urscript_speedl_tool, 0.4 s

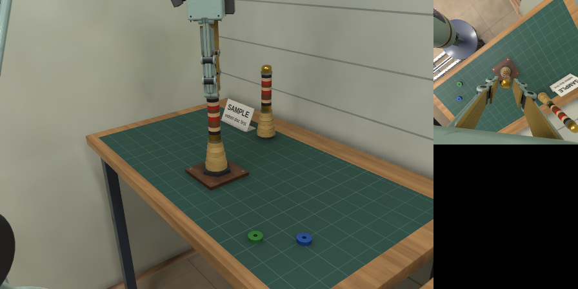R -24 285 978, 0 100 0, 14 0 99, 43. Camera 1343, -2 42 91, 100 4 0

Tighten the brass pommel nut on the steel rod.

speedl(in_tool([0.000, 0.001, 0.002, 0.00, 0.00, -0.02]), a=5)
rq_move(228)
